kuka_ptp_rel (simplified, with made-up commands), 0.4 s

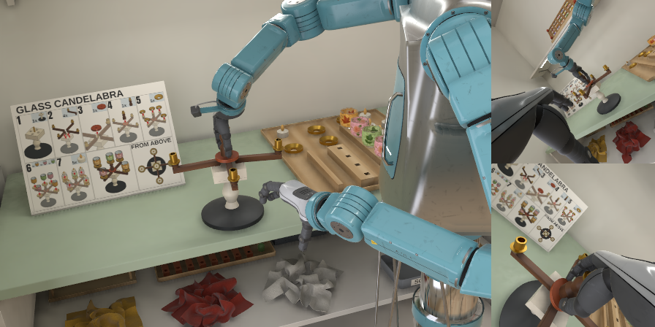R joints 84 22 -103 86 56 -100 136, 509 -184 186, 0 -1 -100, 38 -92 1, 33, tips 14 22 124, 24 70 125, 6 70 125. L joints -24 29 -13 133 45 -32 -28, 325 114 173, 39 -37 -84, -62 57 -54, 96, tips 15 12 123, 21 -106 124, 4 -106 125. Torso joints 419. Base. Camera 171 1050 763, 21 -87 -44, -98 -19 -8

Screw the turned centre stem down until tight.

R: PTP_REL {A1 5.30, A2 14.26, A3 -8.23, A4 17.04, A5 -13.90, A6 27.66, A7 -32.43}
R: GRIP(34.9)
R: SET_thumb({thumb_x 0.9, thumb_y -0.1, thumb_z 0.0})
R: SET_index({index_x 0.0, index_y 1.0, index_z 0.0})
R: SET_middle({middle_x 1.0, middle_y -0.1, middle_z 0.0})
L: PTP_REL {A1 -0.04, A2 0.04, A3 0.01, A4 -0.01, A5 0.05, A6 0.06, A7 -0.03}
